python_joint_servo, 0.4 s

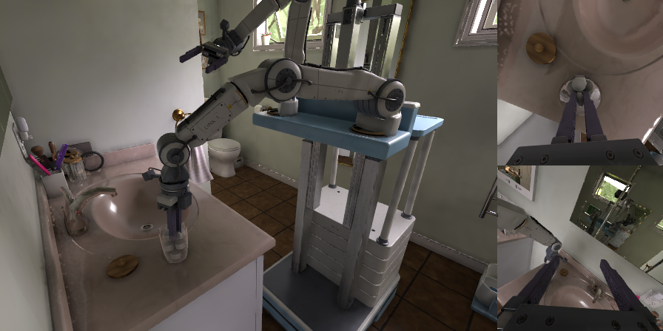R joints 44 -15 146 91 62 32, 630 -227 1373, 88 38 -30, 47 -82 33, 80. L joints -21 74 53 6 48 136, 838 -46 955, 6 -10 -99, -87 -49 0, 12. Torso joints 883. Camera 1033 484 1382, -60 -69 -40, -76 65 0
right.servo_j([0.771, -0.266, 2.551, 1.588, 1.080, 0.560])
right.gripper.move(0.080)
left.servo_j([-0.362, 1.287, 0.920, 0.101, 0.843, 2.378])
left.gripper.move(0.012)
torso.move(0.883)

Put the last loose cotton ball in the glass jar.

left.gripper.move(0.032)
